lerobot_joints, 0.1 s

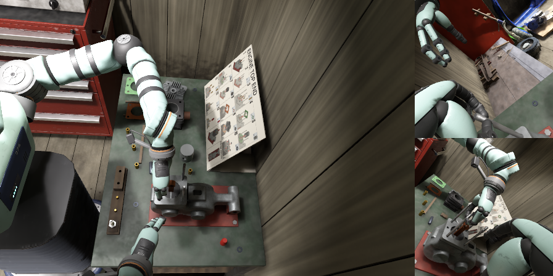R joints 66 76 -23 112 136 -82 7, 474 -185 1082, 7 20 -98, 37 91 21, 81, tips 13 -10 103, 18 89 104, 3 90 105. L joints 104 48 -71 98 124 -65 8, 487 -34 1018, 1 -2 -100, -15 99 -3, 0, tips 15 -31 90, 16 -46 92, 6 -37 55. Torso joints 187. Base. Camera 512 -331 1797, 12 51 -85, 99 -2 13
{"right_j1.pos": 65.5, "right_j2.pos": 76.3, "right_j3.pos": -22.9, "right_j4.pos": 112.0, "right_j5.pos": 135.6, "right_j6.pos": -81.9, "right_j7.pos": 7.5, "right_grip.pos": 100, "right_thumb_x.pos": 12.7, "right_thumb_y.pos": -10.4, "right_thumb_z.pos": 103.3, "right_index_x.pos": 17.7, "right_index_y.pos": 89.0, "right_index_z.pos": 104.3, "right_middle_x.pos": 3.4, "right_middle_y.pos": 89.6, "right_middle_z.pos": 105.3, "left_j1.pos": 103.8, "left_j2.pos": 47.6, "left_j3.pos": -71.3, "left_j4.pos": 98.2, "left_j5.pos": 124.1, "left_j6.pos": -64.8, "left_j7.pos": 7.8, "left_grip.pos": 0, "left_thumb_x.pos": 14.8, "left_thumb_y.pos": -30.6, "left_thumb_z.pos": 90.0, "left_index_x.pos": 15.6, "left_index_y.pos": -46.0, "left_index_z.pos": 91.8, "left_middle_x.pos": 5.7, "left_middle_y.pos": -37.2, "left_middle_z.pos": 54.5, "t1.pos": 187.5, "forward.pos": 0.0, "left.pos": 0.0, "turn_left.pos": 0.0}

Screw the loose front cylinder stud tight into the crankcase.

{"right_j1.pos": 65.6, "right_j2.pos": 76.2, "right_j3.pos": -22.9, "right_j4.pos": 112.0, "right_j5.pos": 135.6, "right_j6.pos": -81.9, "right_j7.pos": 7.5, "right_grip.pos": 100, "right_thumb_x.pos": 12.6, "right_thumb_y.pos": -10.3, "right_thumb_z.pos": 103.3, "right_index_x.pos": 17.8, "right_index_y.pos": 89.0, "right_index_z.pos": 104.3, "right_middle_x.pos": 3.4, "right_middle_y.pos": 89.6, "right_middle_z.pos": 105.3, "left_j1.pos": 99.7, "left_j2.pos": 39.3, "left_j3.pos": -64.1, "left_j4.pos": 82.5, "left_j5.pos": 146.7, "left_j6.pos": -86.4, "left_j7.pos": -23.0, "left_grip.pos": 0, "left_thumb_x.pos": 16.7, "left_thumb_y.pos": -43.2, "left_thumb_z.pos": 82.7, "left_index_x.pos": 18.6, "left_index_y.pos": -32.7, "left_index_z.pos": 82.6, "left_middle_x.pos": 5.6, "left_middle_y.pos": -37.2, "left_middle_z.pos": 52.8, "t1.pos": 187.5, "forward.pos": -0.1, "left.pos": 0.2, "turn_left.pos": 0.0}
